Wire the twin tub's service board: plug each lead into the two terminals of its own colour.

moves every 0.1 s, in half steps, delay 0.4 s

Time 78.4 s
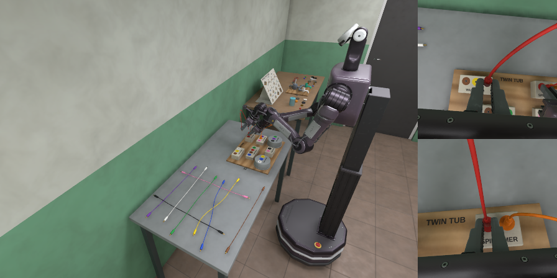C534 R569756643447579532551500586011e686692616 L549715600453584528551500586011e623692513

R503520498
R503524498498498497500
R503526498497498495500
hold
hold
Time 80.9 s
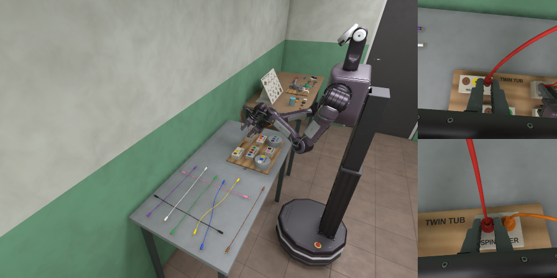C534 R569757643447579531551500586019e686692616 L549715600453584528551500586011e623692513

R530412483 L519498497
R520402490e516498518 L546498494501500502500
R507398496 L576500492502500503500
R502400499 L603504490502500503500
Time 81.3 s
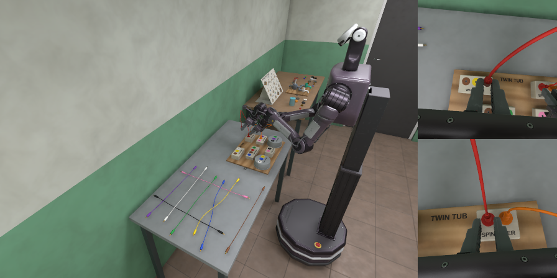C534 R572751641447579531551500586019e690693616 L549715600453584528551500586011e623692513

R510410508 L605518489503500505500
R530428524 L579540494503500505500
R549452542 L541562504503500505500
R569478558 L501582513503500505500
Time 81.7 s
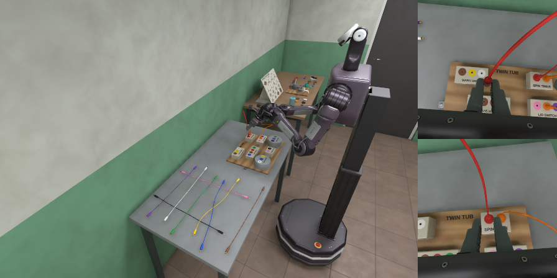C534 R576729639446579531551500586019e696693619 L561715599452583529551500586011e623693506

R571494561 L485590517
R559500550 L485592510502500503500
R538500530 L492586503
L496578498
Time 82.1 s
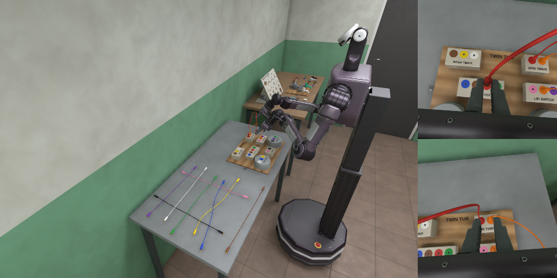C534 R583716645447579531551500586019e699694619 L575726598448580531551500586011e620691497

R502498499 L500562496
L501536497
L502514499
R502498499 L502504499
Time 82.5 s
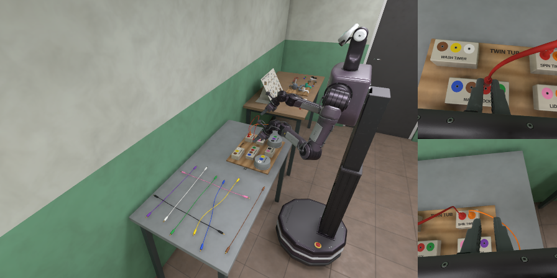C534 R595716655447579531551501586019e707696609 L572746601447579531551500586011e629695500

hold
hold
hold
hold
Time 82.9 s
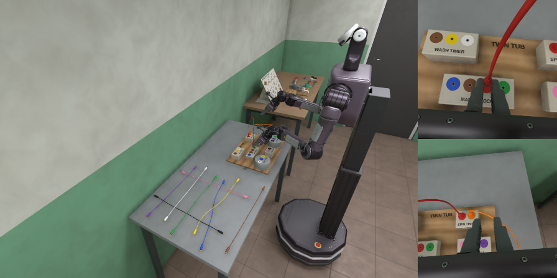C534 R594716655447579531551500586019e707696610 L572753600447579531551500586011e632695501

hold
L499496498
hold
hold
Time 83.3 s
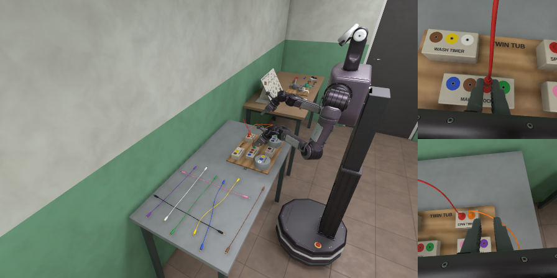C534 R594716655447579531551500586019e707696610 L572753600447579531551500586011e632695501

hold
hold
hold
hold
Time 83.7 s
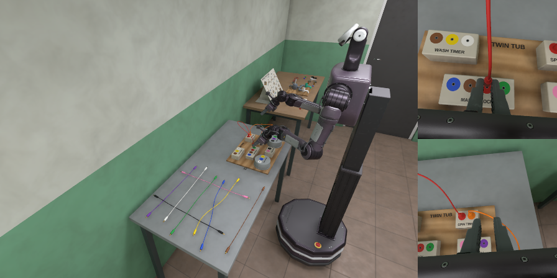C534 R594716655447579531551500586019e707696610 L571753601447579531551500586011e632695501

hold
hold
hold
hold
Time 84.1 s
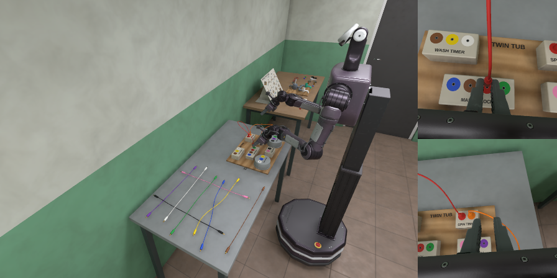C534 R594716655447579531551500586019e707696610 L571753600447579531551500586011e632695501

hold
hold
L502502499
L503508501
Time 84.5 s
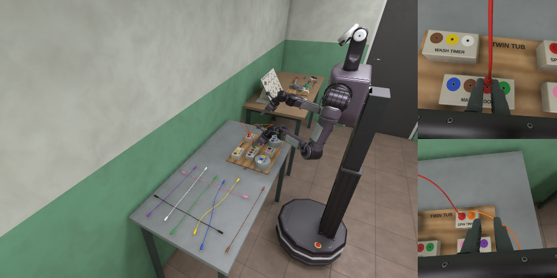C534 R594716655447579531551500586019e707696610 L571753600447579531551500586011e632695501

L503514501
L503518501
L502522499
L502520499
L502516499
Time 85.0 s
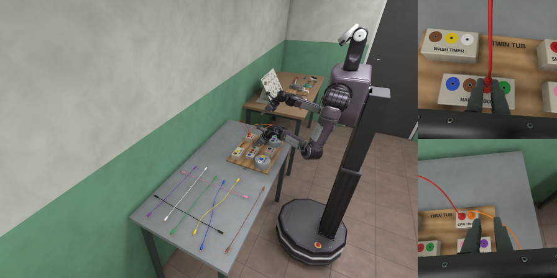C534 R594716655447579531551500586019e707696610 L572755601447579531551500586011e632695502

L501510497
hold
hold
L502504499
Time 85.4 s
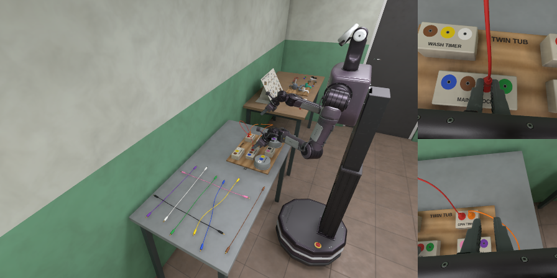C534 R594716655447579531551500586019e707696610 L572759601447579531551500586011e632695503

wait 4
L502508499
L502514499
L503520498499502498500
L503524498498502497500
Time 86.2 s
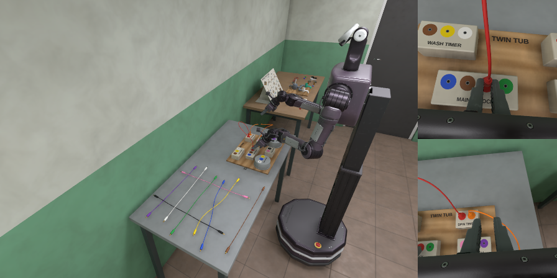C534 R594716655447579531551500586019e706696610 L572759601446578531551500586011e633695503

L505528497
L505530497495500496500
hold
hold
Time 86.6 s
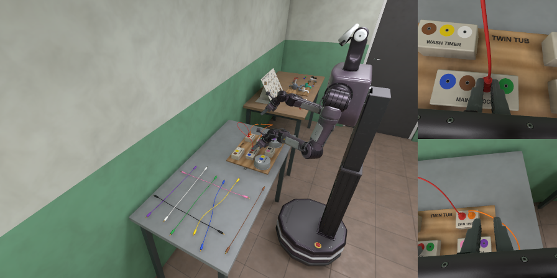C534 R594716655447579531551500586019e706696610 L572760601446578532551500586011e633695503

L505512497
L505506497498502497500
L503500498
L504494500501502497500
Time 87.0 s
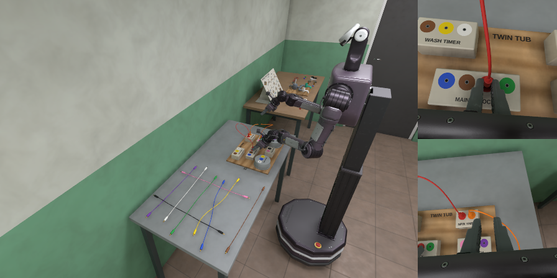C534 R594716655447579531551500586019e706696610 L572762601446578531550501586011e633695504

hold
hold
hold
hold
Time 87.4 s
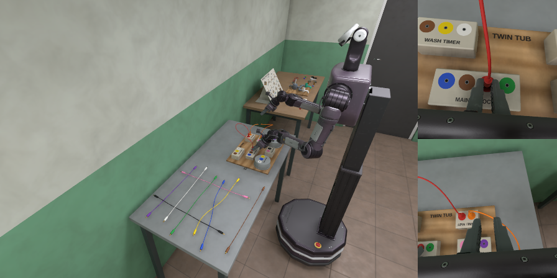C534 R594716655447579531551500586019e706696610 L572762601447579531551501586011e633696504

L504492500500500500510
L504492500500500500508
hold
L503496498
L502498496
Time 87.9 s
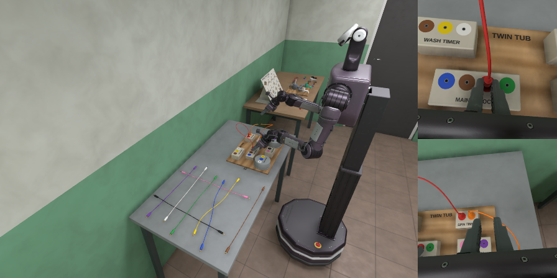C534 R594716655447579531551500586019e707696610 L572762601447579531551500586011e633695503

L507486493e493500490
L517470486
L527444483
L531418482
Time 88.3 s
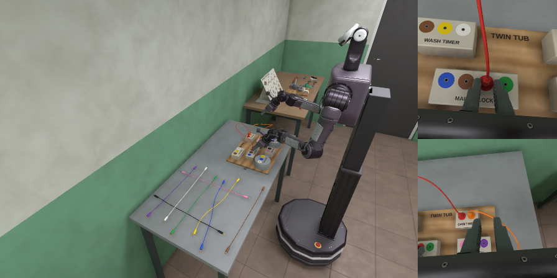C534 R595716655447579531551500586019e707696610 L572761601447579531551500586019e633695503

L522398486
L512390492
L503388498
L498394497
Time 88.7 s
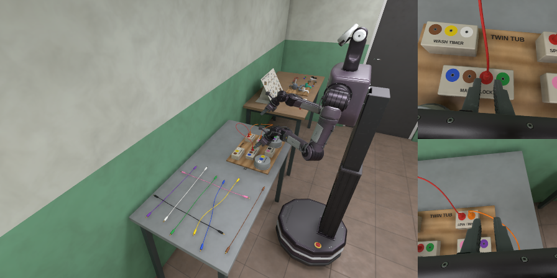C534 R594716655447579531551500586019e707696610 L576752598447579531551500586019e632695499

L485410484
L472430468
L460458452
L451482443
